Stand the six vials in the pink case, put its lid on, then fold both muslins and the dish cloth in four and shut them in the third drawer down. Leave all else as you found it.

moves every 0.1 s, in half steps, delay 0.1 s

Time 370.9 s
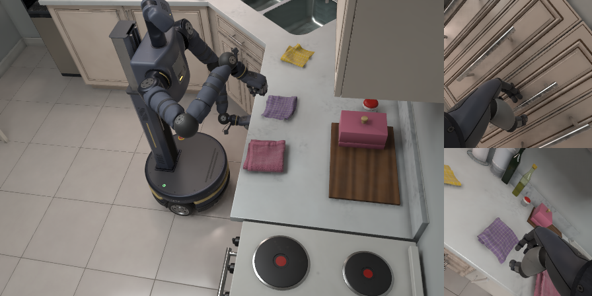C550 R513788564505600500599495489013t515528625i515566626m507544574r490540566l478539560e441764503 L515924632569570484431571515035t515478625i523428626m506429625r490460566l478461560e458852700

hold
hold
hold
L500502500t500494500i500505500m500505500
hold
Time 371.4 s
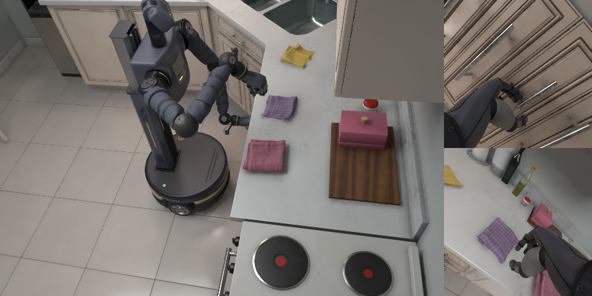C550 R513788564505600500599495489013t515528625i515566626m507544574r490540566l478539560e441764503 L516924631569570484431571515034t515478625i523428626m506429626r490460566l478461560e458852699

Lt500494500i500506500m500506500
Lt500495500i500506500m500506500
Lt500495500i500506500m500506500
Lt500496500i500506500m500506500
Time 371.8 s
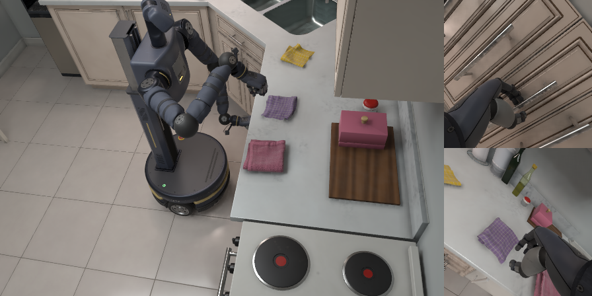C550 R513788564505600500599495489013t515528625i515566626m507544574r490540566l478539560e441764503 L516924631569570484431571515019t515470625i523436626m506437626r490460566l478461560e458852699

Lt500495500i500506500m500506500
Lt500495500i500506500m500506500
Lt500495500i500506500m500506500
Lt500495500i500506500m500506500
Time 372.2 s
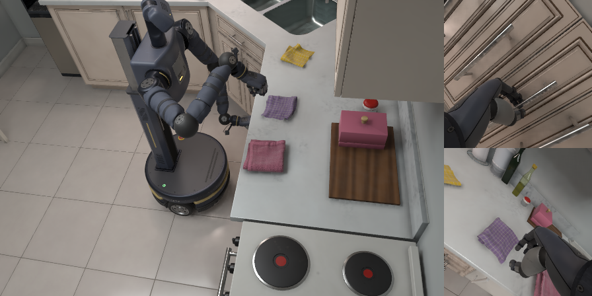C550 R513788564505600500599495489013t515528625i515566626m507544574r490540566l478539560e441764503 L516924631569570484431571515005t515464625i524444626m506444626r490460566l478461560e458852699

Lt500498499m500502499
Lt502480492i497511495m499509495r500500499l501500498
Lt505461478i495521489m498517488r500500497
Lt508451465i493527483m498523483l501500497
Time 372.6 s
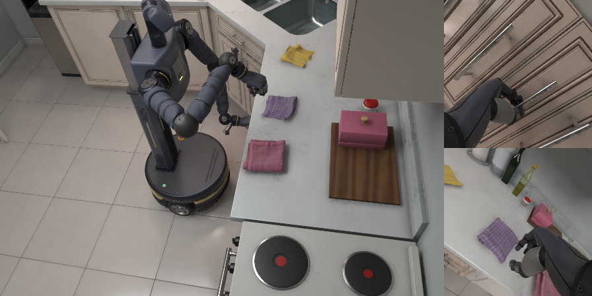C550 R513788564505600500599495489013t515528625i515566626m507544574r490540566l478539560e441764503 L516925631569570484431571515000t515461624i523447626m506448625r490460565l479461559e458852699

Lt508454467m498521485r500500497
Lr500500497l501500497
Lt507457469i494524486m498519487r500500497
Lr500500497l500500498
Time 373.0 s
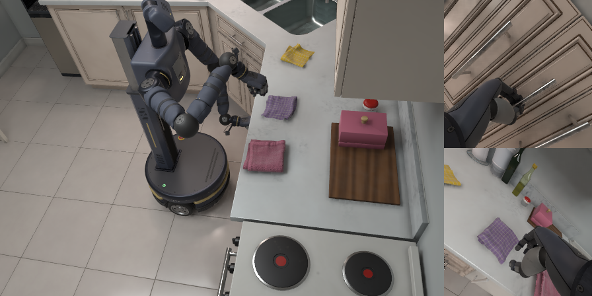C550 R514788564505600500599495489013t515528625i515566626m507544574r490540566l478539560e441764503 L516926631569571485431571515000t516457622i523449624m506452623r490460561l479461556e458852698

Lr500499497l500500498
hold
Lr500499498l500499498
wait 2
Li494525486m498518488r500499499l500499499
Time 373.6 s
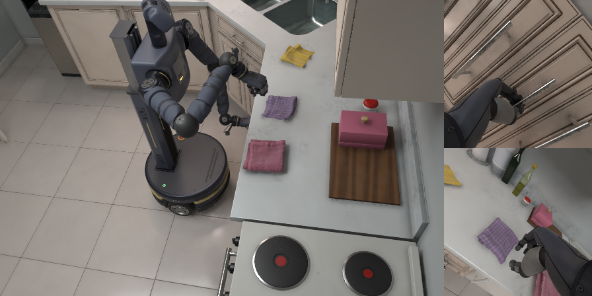C550 R514788564505600500599495489013t515528625i515566626m507544574r490540566l478539560e441764503 L516926631569571485431571515000t516457622i523449624m506452623r490459557l478459552e458852698

hold
hold
Li494526485r499499499l500499499
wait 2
L494488501t508457468i494525486m498520485r500499500
L492488501
L490488501
L486488502
L482488503
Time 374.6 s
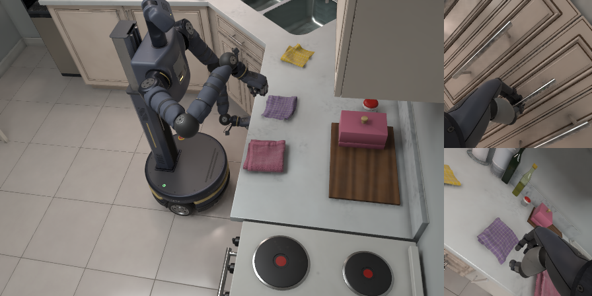C550 R514788564505600500599495489013t515528625i515566626m507544574r490540566l478539560e441764503 L516926632569571485431571515000t516457622i523448625m506452623r490457556l478458551e457852698

L480488503
L476488503
L472488504
L470488504
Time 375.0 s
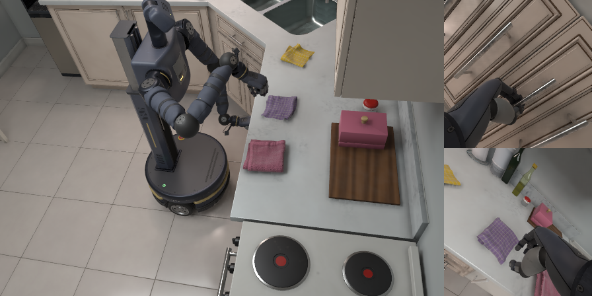C550 R514788564505600500599495489013t515528625i515566626m507544574r490540566l478539560e441764503 L515926632569571485431571515000t516457622i523448625m506451623r490457556l478458551e457852699

L470488504
L472488504
L474488504
L474488504
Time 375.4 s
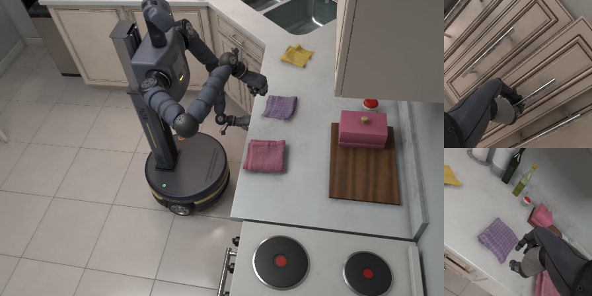C550 R513788564505600500599495489013t515528625i515566626m507544574r490540566l478539560e441764503 L509926633569571485431571515000t516457622i523448625m506452623r490457556l478458551e455853701

L471488506
L469488507
L469488507
L476488503
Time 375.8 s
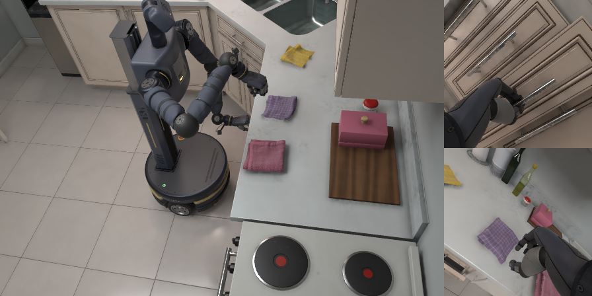C550 R514788564505600500599495489013t515528625i515566626m507544574r490540566l478539560e441764503 L504926634569571485431571515000t516457622i523448625m506452623r490457556l478458551e452853703

hold
hold
hold
L492488501
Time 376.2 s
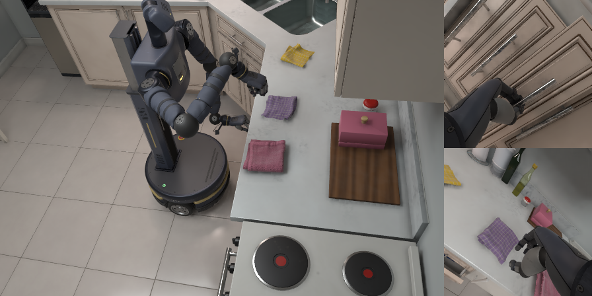C550 R514788564505600500599495489013t515528625i515566626m507544574r490540566l478539560e441764503 L501926635569571485431571515000t516457622i523449624m506452623r490457556l478458551e451853703

L480488503
L467490507
L455490509
L447490510
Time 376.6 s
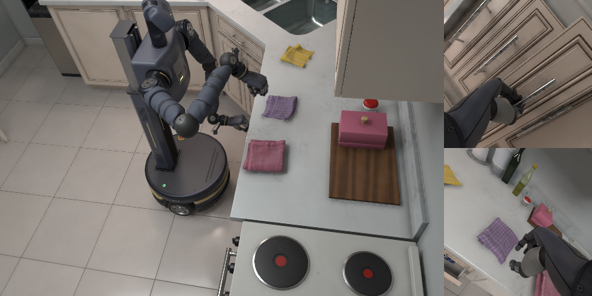C550 R514788564505600500599495489013t515528625i515566626m507544574r490540566l478539560e441764503 L498926635569570484431571515000t516457622i523449625m506452623r490457556l478458551e450854704

L441490513
L437490513
L437490513
L439490513
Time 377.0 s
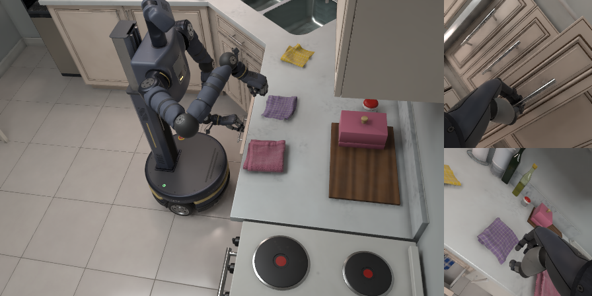C550 R514788564505600500599495489013t515528625i515566626m507544574r490540566l478539560e441764503 L486926638569570484431571515000t516457622i523449624m506453623r490457556l478458551e445855706

L439490513
L439490513
L437490513
L439492513
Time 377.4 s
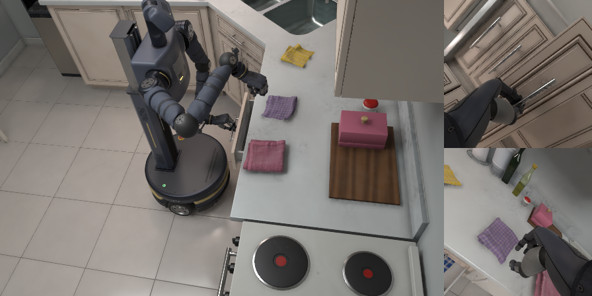C550 R514788564505600500599495489013t515528625i515566626m507544574r490540566l478539560e441764503 L475926640569570484431571515000t516457622i523449625m506452623r490457556l478458551e439855708

L439492513
L443492512
L447492512
L455492511
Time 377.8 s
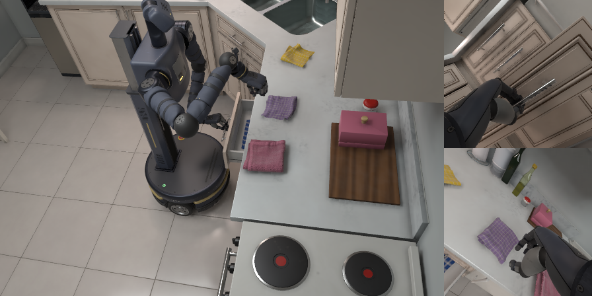C550 R513788564505600500599495489013t515528625i515566626m507544574r490540566l478539560e441764503 L464926643569570484431571515000t516457622i523449624m506453623r490457556l478458551e433856710

L461492510
L471492508
L482492505
hold
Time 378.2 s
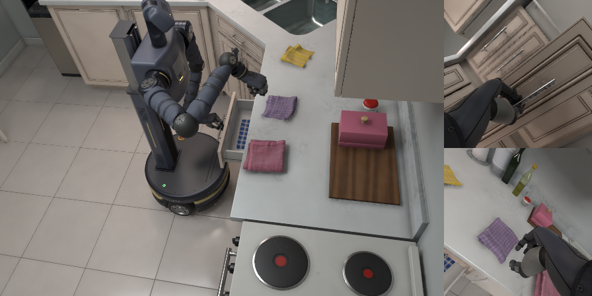C550 R513788564505600500599495489013t515528625i515566626m507544574r490540566l478539560e441764503 L458926644569570484431571515000t516457622i523449624m506453623r490457556l478458551e429856710

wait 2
L488492504
L484492504
L481492505
L481492505
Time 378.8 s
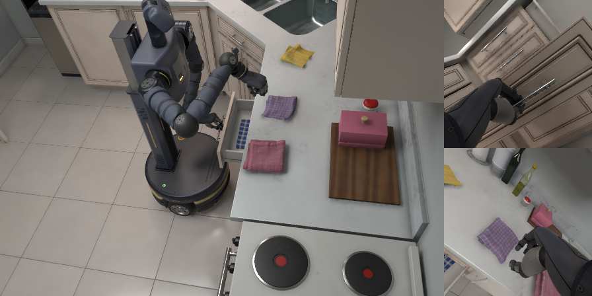C550 R513788564505600500599495489013t515528625i515566626m507544574r490540566l478539560e441764503 L457926644569570484431571515000t516457622i523449624m506453623r490457556l478458551e429856710

L482492505
L482492505
L481492505
L481492505
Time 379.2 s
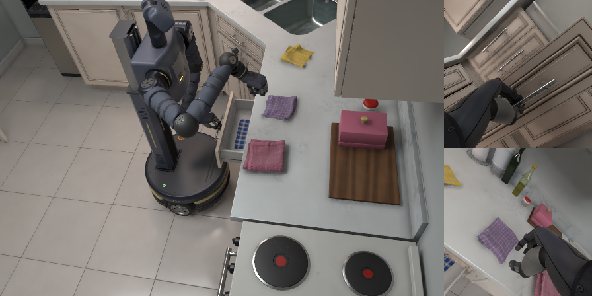C550 R513788564505600500599495489013t515528625i515566626m507544574r490540566l478539560e441764503 L455926645569570484431571515000t516457622i523449625m506453623r490457556l478458551e427856710

L481492505
L481492505
L481492505
L481492505
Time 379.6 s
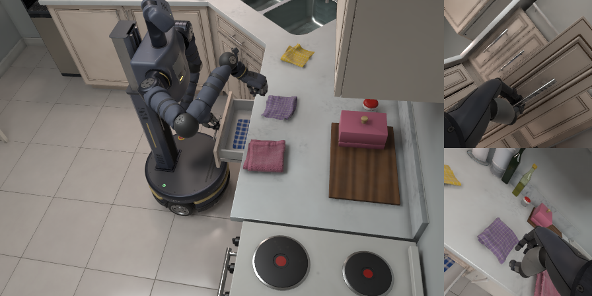C550 R513788564505600500599495489013t515528625i515566626m507544574r490540566l478539560e441764503 L452926645569570484431571515000t516457622i523449625m506453623r490457556l478458551e426856710

L481492505
L481492505
L481492505
L481492505
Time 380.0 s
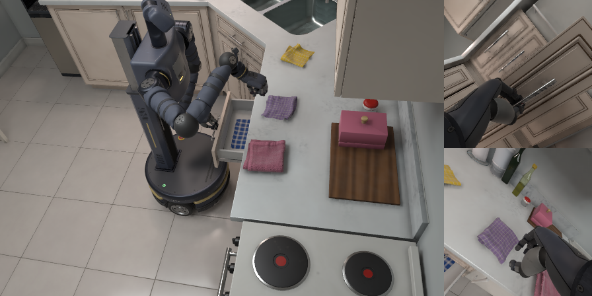C550 R513788564505600500599495489013t515528625i515566626m507544574r490540566l478539560e441764503 L450926646569570484431571515000t516457622i523449624m506453623r490457556l478458551e425856710

L481492505
L481492505
L481492505
L481492505
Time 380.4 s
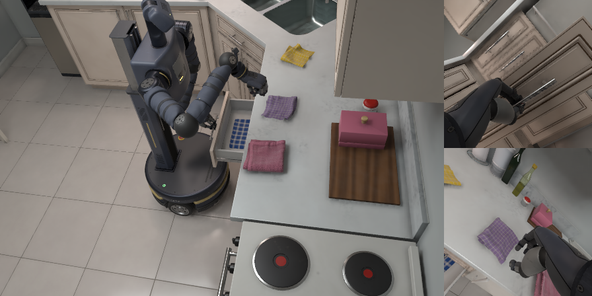C550 R513788564505600500599495489013t515528625i515566626m507544574r490540566l478539560e441764503 L447926646569570484431571515000t516457622i523449625m506453623r490457556l478458551e423856710

L481492505
L481492505
L481492507
L481492507
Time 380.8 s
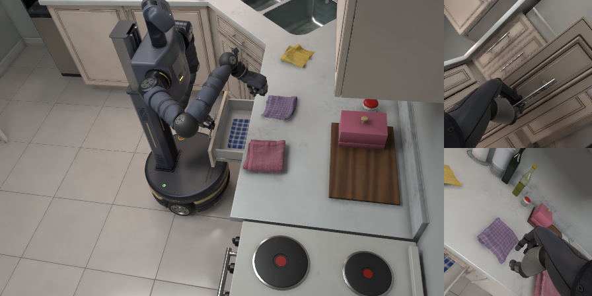C550 R513788564505600500599495489013t515528625i515566626m507544574r490540566l478539560e441764503 L445926647570570484431571515000t516457622i523449624m506453623r490457556l478458551e422856710

L481492505
L481492505
L481492507
L481492507
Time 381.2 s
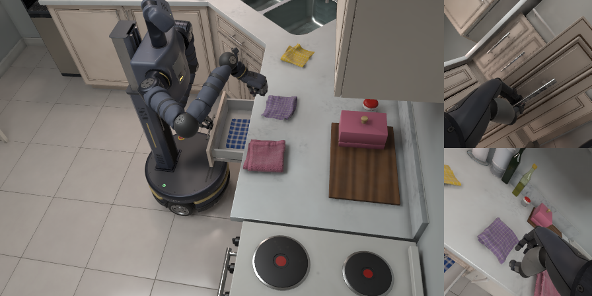C550 R513788564505600500599495489013t515528625i515566626m507544574r490540566l478539560e441764503 L442926647569570484431571515000t516457622i523449625m506453623r490457556l478458551e420856710

L482492505
L481492505
L481492507
L479492507
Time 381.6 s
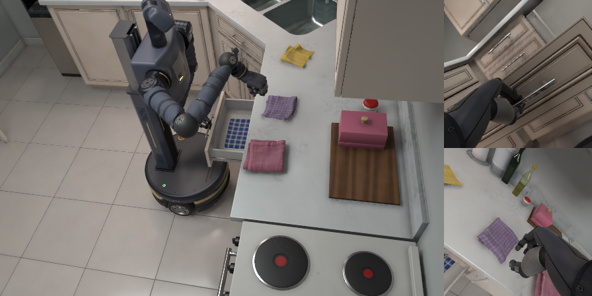C550 R513788564505600500599495489013t515528625i515566626m507544574r490540566l478539560e441764503 L440926648570570484431571515000t516457622i523449625m506453623r490457556l478458551e419856710

L481492507
L481492507
L483492507
L481492507
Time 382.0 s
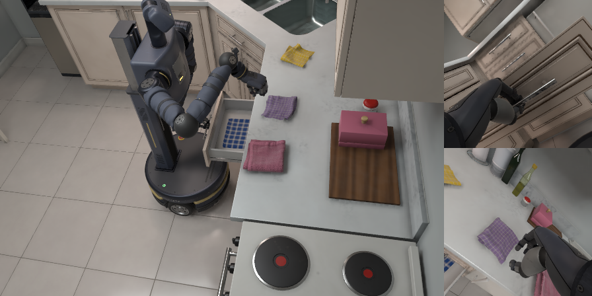C550 R513788564505600500599495489013t515528625i515566626m507544574r490540566l478539560e441764503 L437926648569570484431571515000t516457622i523449625m506453623r490457556l478458551e418856710

L481492507
L481492507
L481492507
L481492507
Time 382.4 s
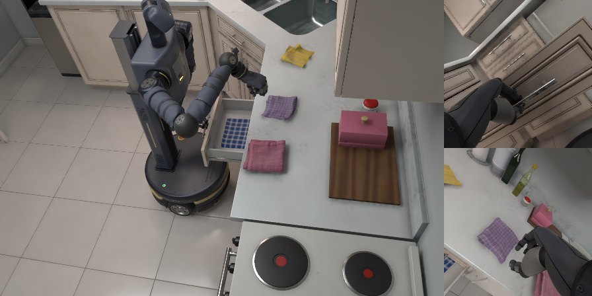C550 R513788564505600500599495489013t515528625i515566626m507544574r490540566l478539560e441764503 L435926649570570484431571515000t516457622i523449625m506453623r490457556l478458551e416856709

L481492507
L481492507
L481492507
L481492507
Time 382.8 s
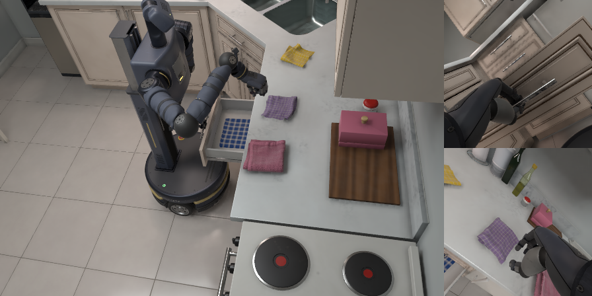C550 R513788564505600500599495489013t515528625i515566626m507544574r490540566l478539560e441764503 L433926649569570484431571515000t516457622i523449625m506453623r490457556l478458551e415856709

hold
L488492504500500500500
hold
hold
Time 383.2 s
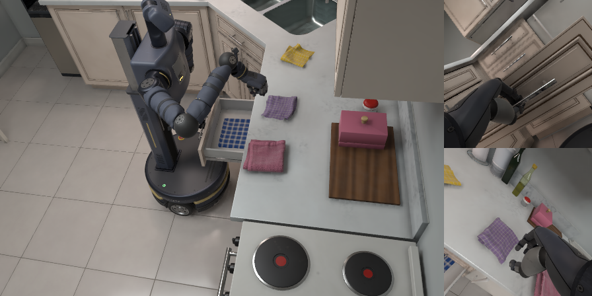C550 R513788564505600500599495489013t515528625i515566626m507544574r490540566l478539560e441764503 L431926650570570484432571515000t516457622i523449624m506453623r490457556l478458551e414856709

L492488503t503475488i497513494m499510494
L492486503t500499500i500501500m500501500e492494513
Lt500501500i500499500m500499500
Lt500500499i499497500m500498499
L492494503t500500498i500497499m500497498
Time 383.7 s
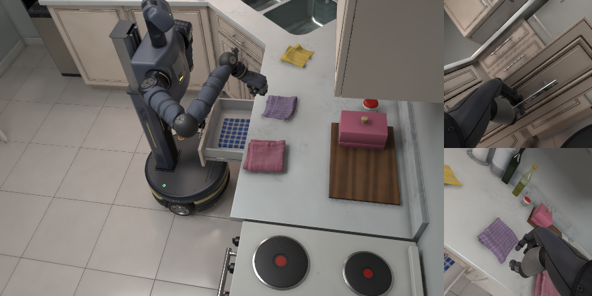C550 R513788564505600500599495489013t515528625i515566626m507544574r490540566l478539560e441764503 L431925650570570484432571514000t517462624i524448625m506451624r490457556l478458551e413856710

Lt499504499i501491500m500490499r500501502l500501501
Lt499513500i500485501m500481500r500500504l501503503
Lt498515501m499480501r500501504l500501504
Lt499509501m500490501r500503504l501501503
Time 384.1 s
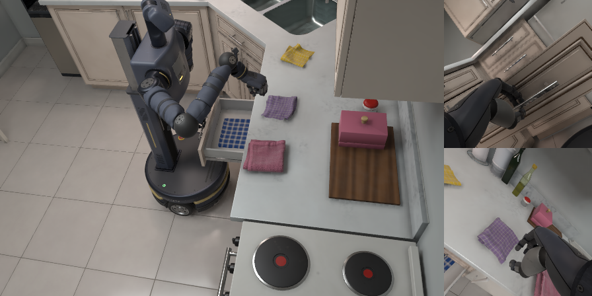C550 R513788564505600500599495489013t515528625i515566626m507544574r490540566l478539560e441764503 L431924650570570484432571514015t516469623i524438625m506439623r490457558l478459552e413855711

L498500500t500502501i500497500m500499501r500502504l501501505
L494494501r500501505
L488488504l500500504e487496510
L484482504t500499500e484492514
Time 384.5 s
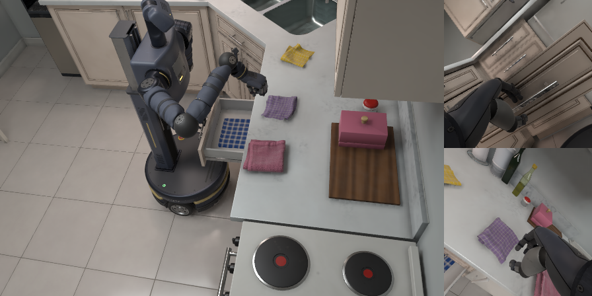C550 R513788564505600500599495489013t515528625i515566626m507544574r490540566l478539560e441764503 L430924650570570484431571515032t515477624i524430625m506429625r490460564l479461558e413855711

L482480505r500500501e482492517
L490486503e487494510
Le494498503
L500500500
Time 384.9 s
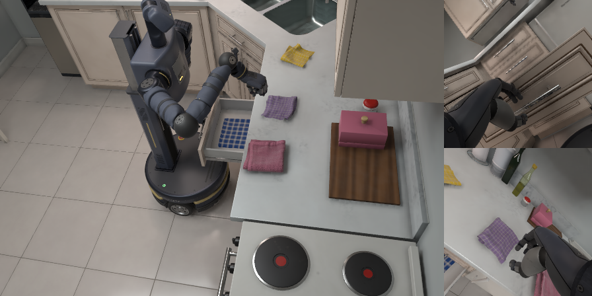C550 R513788564505600500599495489013t515528625i515566626m507544574r490540566l478539560e441764503 L427920651569570484431571515032t515477625i524430625m506430625r490460566l478461560e409854714

hold
hold
Rt500496501i500506501m499499504
Rt500484502i501519502m498505523
Rt500471501i504530501m497528544
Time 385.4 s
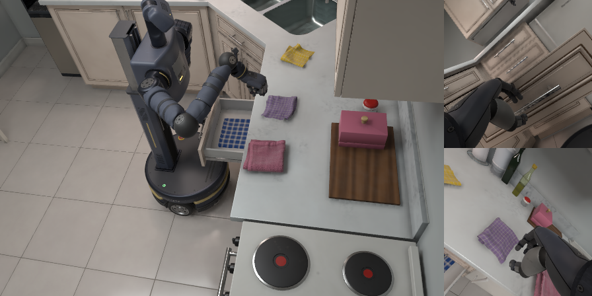C550 R513788564505600500599495489014t515527625i515567626m506544575r490540566l478539560e441764503 L427920651570570484431571515032t515477625i524430625m506430625r490460566l478461560e409853714

Rt500467498i504530498m501552543
Rt500476496i506520496m503551525
Rm501536507
Rm500517501
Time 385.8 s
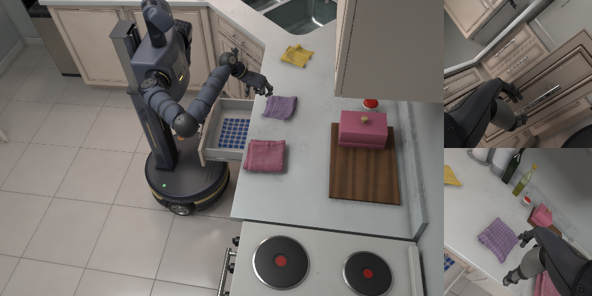C550 R513788564505600500599495489088t515493624i521602625m506590625r490540566l478539560e441764503 L427920651570570484431571515032t515477624i524430625m506430625r490460566l478461560e409853714

Rm499507500
hold
hold
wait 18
R501500490500506500500t500506502i501500500m500498500 L500482502500500502500t500502500i500497500m500498500
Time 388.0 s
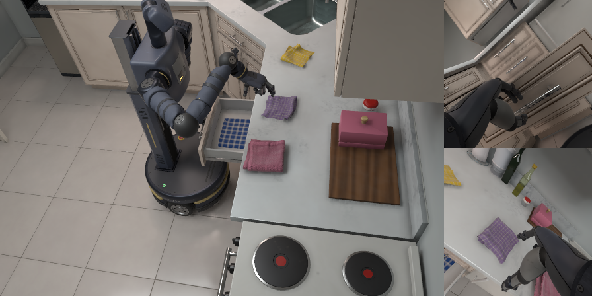C550 R513788564505600500599495489096t515488623i523602626m506606626r490540566l478539560e441764503 L427920651570570484431571515032t515477624i524430625m506430625r490460566l478461560e409853714

R501500480500514500500t500516502i500492500m500489500 L500462502501500504500t500505500i500495500m500495500
R499500468500522502500t500516501i500491500m500489500 L501444506503500506500
R500502458500528502500i500492499m500489500 L503430508503500506500
R501502453500530502500t500509499i500492499m500489499 L511424508501502508500
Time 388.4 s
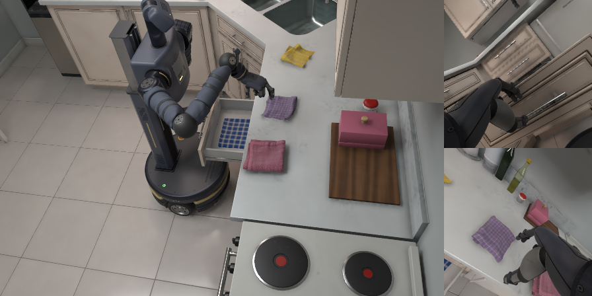C550 R513788560505600499598495480079t515502625i523594626m506597626r490540566l478539560e440764502 L427913651568572485429569515040t515480625i524426626m506426625r490460566l478461560e411851720

R501500453500532502500t500506500i500490500m500489500 L519426507501504510500
R500500456500532502500t500507500i500490500m500489500 L532428510504506512500
R500502456500530502500t500505500i500495500m500495500 L540434510504508512500
R501502453500530502500t501500500i500501500m501500500 L550444509504512512500e552462549
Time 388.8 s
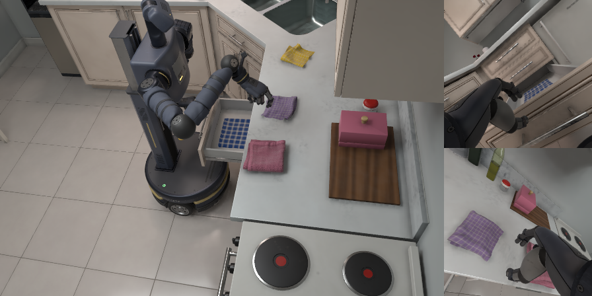C550 R513788550503600499591497458058t515511624i523583626m506584625r490540566l478539560e439764501 L431897653561578485424563519041t515481624i524425626m506425625r490460566l478461560e416844732

R501500453500530502500t500506500i500497500m500497500r500500499 L560456507504516514500e562458548
R502500455500530502500t500501500i500498500m500497500r500500501 L570468508506518513500
R500502456500530502500t500506499i500496499m500496499r500500499 L576476509506520513500
R499502454500532502500t500499500i500499500m500499500r500500501 L578480511506522513500
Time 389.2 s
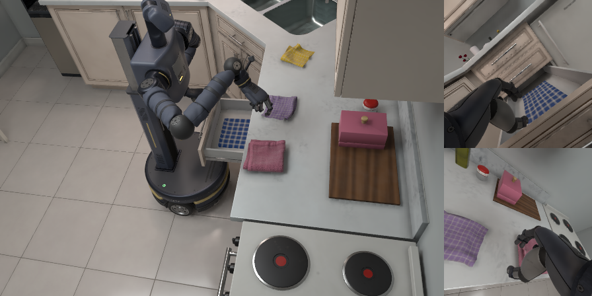C550 R513789540502600499579498438050t515515624i523580626m506580625r490540566l478539560e438764501 L443887655551584482421554530041t515481624i524425626m506425625r490460566l478461560e428835742

R501502453500532502500 L578482511506522513500
R502502455500530502500i500501500 L578480509508522513500
R499502454500530502500e494488499 L578480509508522515500
R499504452500530500500e490478499 L576480509506522515500
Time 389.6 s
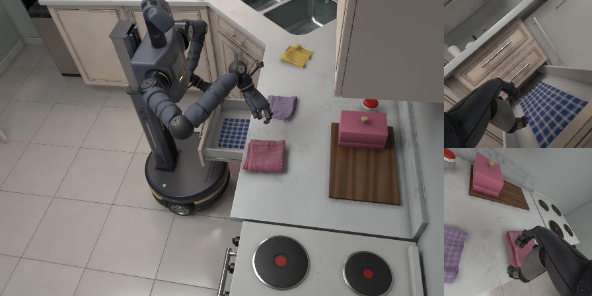C550 R514789530500600500562500422049t515515624i523579625m506579625r490540566l478539560e437764500 L459884657539590480422544545041t515481624i524425626m506425625r490460566l478461560e440820751

R499506450500530500500e490480499 L572476510506522513500
R496510448500532500500e490484499 L562472509510524511500
R496514446500532500500e490490497 L552468511512526510500
R496514446500530500500e494492499 L546466511512528510500
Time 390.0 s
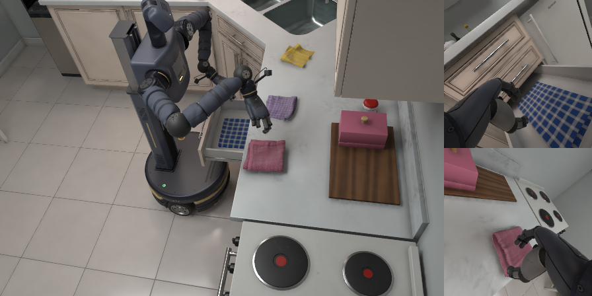C550 R513791519500600500542500409050t515515624i523579625m506579625r490540566l478539560e435760500 L474879659526595480427533561041t515481624i524425626m506425625r490460566l478461560e448804756

R496512446498530500500e494492499 L542462510512528510500
R494512448498530500500e494494499 L540464510512526510500
R495512452500528500500 L538468511511524508500
R497510454500526500500 L534470509511522508500
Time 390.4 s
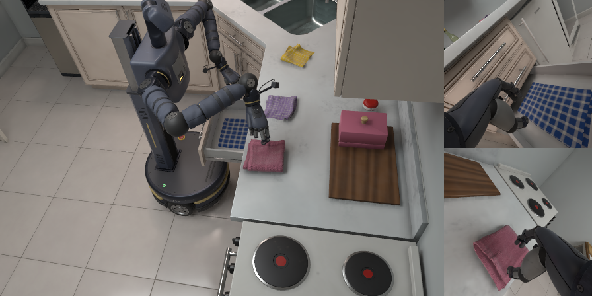C550 R512794507500600500521500402050t515515624i523579625m506579625r490540566l478539560e434758500 L483871662515598485440521577041t515481624i524425626m506425625r490460566l478461560e450792758

R498512456498524500500e500494502 L531470508511522508500
R498512458498524500500e501488504 L531472508509520509500
R497510454500526500500 L529474508509520509500
R495512450500528500500 L527476506509520507500
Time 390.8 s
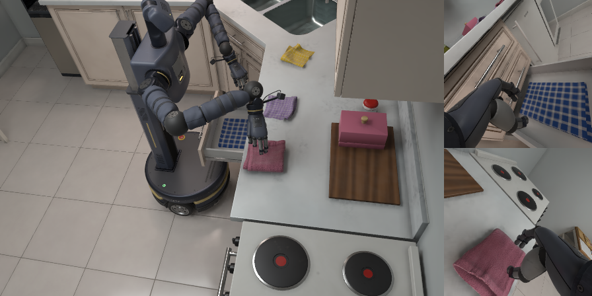C550 R512796497500600500502500400050t515515624i523579625m506579625r490540566l478539560e434757500 L491864664507599491452512587041t515481624i524425626m506425625r490460566l478461560e451787758

R495512454500526500500 L521480503505516505500
R496510462500522500500 L512486502503510504500
R498506472500516500500 L505494503502504502500
R499504482498510500500
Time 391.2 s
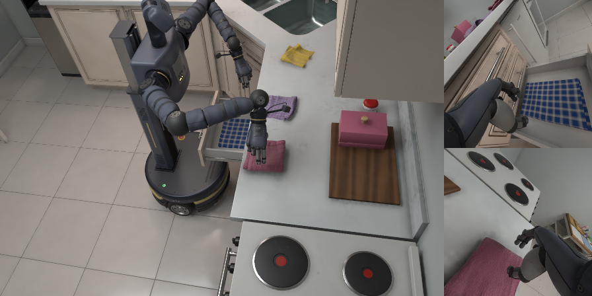C550 R511799488500600501483501402050t515515624i523579625m506579625r490540566l478539560e436758501 L495860665503600495462506592041t515481624i524425626m506425625r490460566l478461560e453786758

hold
R500500498500502500500
hold
hold
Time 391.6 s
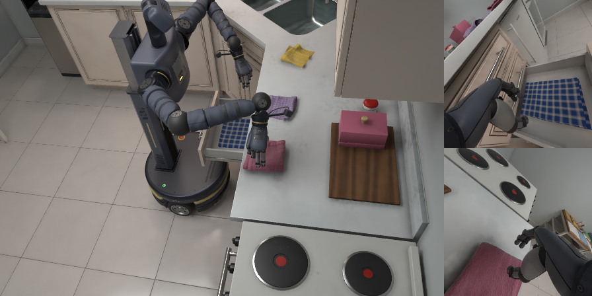C550 R511799485500600500478500402050t515515624i523579625m506579625r490540566l478539560e437759501 L495860665502600495462506592041t515481624i524425626m506425625r490460566l478461560e453786758

R500506502
R500514502502498500500
R500522500
R502528500504496497500
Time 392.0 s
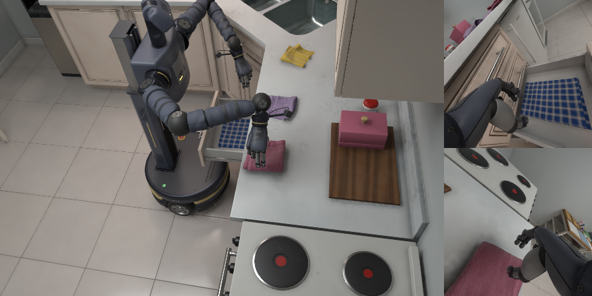C550 R511800485500600501478501402050t515515624i523579625m506579625r490540566l478539560e437759501 L495860665502600495462506592041t515481624i524425626m506425625r490460566l478461560e453786758

R502530500504496497500
R500530500504496499500
R500530500
R500528502
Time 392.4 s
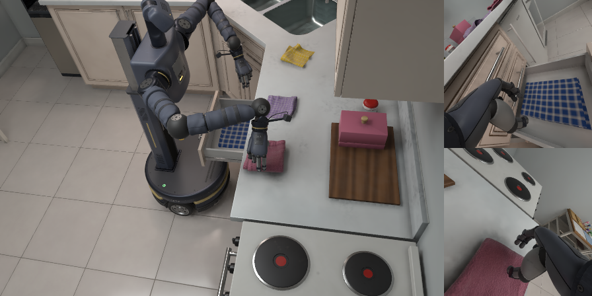C550 R511807485501600503481503402050t515515624i523579625m506579625r490540566l478539560e436762500 L495860665502600495462506592041t515481624i524425626m506425625r490460566l478461560e453786758

R500526502
R500522500
R500516500
R500510500
